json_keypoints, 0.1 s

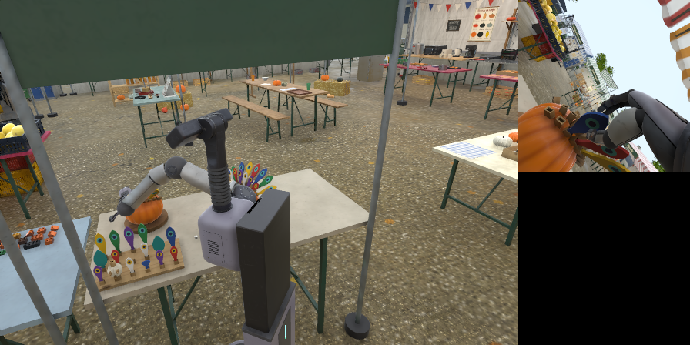R 673 -149 236, 38 -64 -67, 64 -34 69, 32, tips 12 17 104, 19 61 105, 5 62 105, -8 35 51. Base. Camera -431 710 936, 39 -81 -43, -91 -41 -5
{"arm": {"points": [627.1, -72.2, 316.8, 656.1, -139.8, 218.4, 689.7, -157.5, 254.4], "thumb": [12.0, 16.6, 104.4], "index": [19.0, 61.3, 105.4], "middle": [5.1, 61.5, 104.9], "ring": [-8.4, 35.1, 50.7]}, "base": [0.0, 0.0, 0.000]}

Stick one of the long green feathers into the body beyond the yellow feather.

{"arm": {"points": [615.0, -52.7, 340.2, 643.4, -119.4, 240.7, 678.7, -138.2, 278.5], "thumb": [13.0, 15.8, 103.9], "index": [19.1, 62.5, 105.3], "middle": [5.2, 62.8, 104.9], "ring": [-8.4, 34.4, 54.0]}, "base": [0.0, 0.2, 0.000]}
